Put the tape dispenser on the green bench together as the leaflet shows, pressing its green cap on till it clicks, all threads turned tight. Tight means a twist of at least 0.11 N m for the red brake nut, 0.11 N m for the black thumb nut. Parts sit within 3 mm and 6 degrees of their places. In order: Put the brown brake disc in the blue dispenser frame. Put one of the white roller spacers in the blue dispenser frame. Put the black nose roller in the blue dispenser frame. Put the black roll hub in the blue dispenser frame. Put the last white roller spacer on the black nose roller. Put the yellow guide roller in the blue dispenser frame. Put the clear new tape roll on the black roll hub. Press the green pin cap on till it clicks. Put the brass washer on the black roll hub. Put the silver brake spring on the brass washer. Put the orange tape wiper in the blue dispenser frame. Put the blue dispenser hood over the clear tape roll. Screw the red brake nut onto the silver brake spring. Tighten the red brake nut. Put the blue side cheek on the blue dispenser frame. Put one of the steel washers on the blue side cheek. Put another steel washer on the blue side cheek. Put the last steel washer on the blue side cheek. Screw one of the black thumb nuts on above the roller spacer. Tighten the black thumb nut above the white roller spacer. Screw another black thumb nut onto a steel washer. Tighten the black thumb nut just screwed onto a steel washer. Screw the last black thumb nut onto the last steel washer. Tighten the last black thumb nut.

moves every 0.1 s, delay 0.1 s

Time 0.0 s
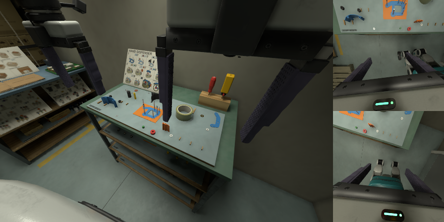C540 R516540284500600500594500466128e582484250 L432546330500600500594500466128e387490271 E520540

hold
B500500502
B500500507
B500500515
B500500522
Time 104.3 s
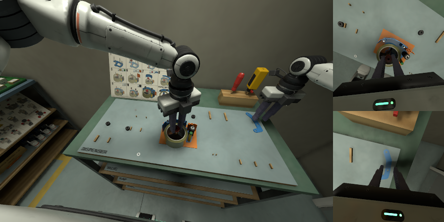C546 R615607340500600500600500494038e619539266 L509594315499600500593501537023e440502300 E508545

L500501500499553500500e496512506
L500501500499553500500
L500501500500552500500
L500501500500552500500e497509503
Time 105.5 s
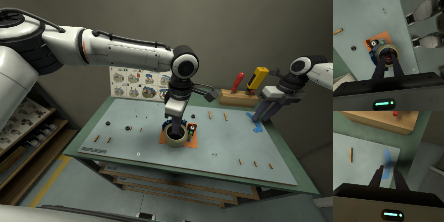C546 R615607340500600500600500494038e619538266 L509594315500600500445500417023e435517306 E508545

L500501501501552500500e499505501
L500501501500552500500
L500501501500553500500
L500501502500553500500e497505501
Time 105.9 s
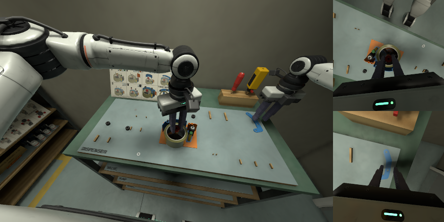C546 R615607340500600499600500494038e619538266 L509594315500600500402500482023e434520307 E508545

L500501502500552500500
L500502501501552500500
L500502501501553499500e499506501
L500502501500553500500
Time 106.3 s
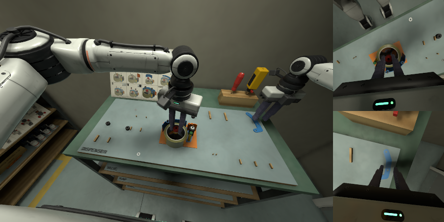C546 R615607340500600500600500494038e619538266 L509594315500600500413500550023e434522307 E508545

L500502501500549500510
L501502501500533500508
hold
L501501501500484500500e499495499
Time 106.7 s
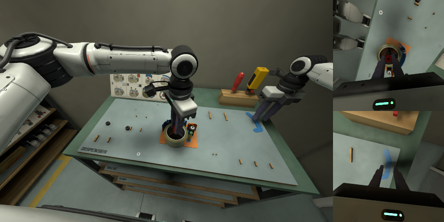C546 R615606340500600499600500494038e619538266 L509594315500600500466500594023e434524307 E508545

L501501501500460500500
L501500500500451500500
L500500500500449500500e500493499
L500500500501449500500
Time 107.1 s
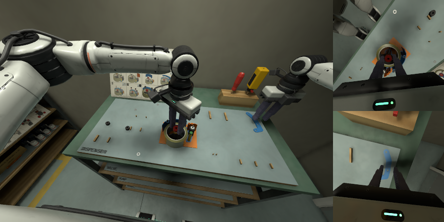C546 R615606340500600499600500494038e619538266 L509594315500600500426500567031e434523307 E508545

L500499500501450500500
L500500500500450500500e499492498
L500500500500449500500
L500500500500449500500
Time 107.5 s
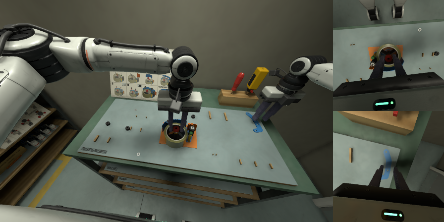C546 R615607340500600499600500494038e619538266 L509595315500600500401500487031e435519306 E508545

L500500500500449500500e500492498
L500500500500450500500
L500499500500450500500
L500499500500449500500e502492498
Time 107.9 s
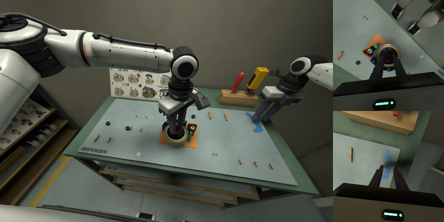C546 R615607340500600499600500494038e619538266 L509595315500600500439500421031e435516306 E508545

L500500500500449500500
L500500500500450500500e502491497
L500500500500450500500
L500500500500450500500
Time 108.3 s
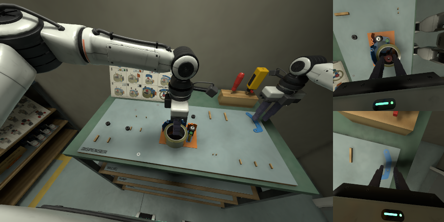C546 R615607340500600499600500494038e619538266 L509594315500600500512501401031e436512304 E508545

L500500500500449500500e503490497
L500500500500449500500
L500499500500450500500e503489496
L500500500500450500500
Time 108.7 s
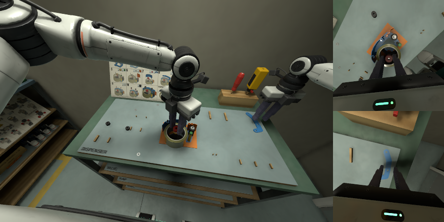C546 R615607340500600499600500494038e619538266 L509594315499600500578501437031e437508303 E508545

L500500500500449500500e503489495
L500500499500449499500
L500499500500450500500
L500500500500450500500e505488494
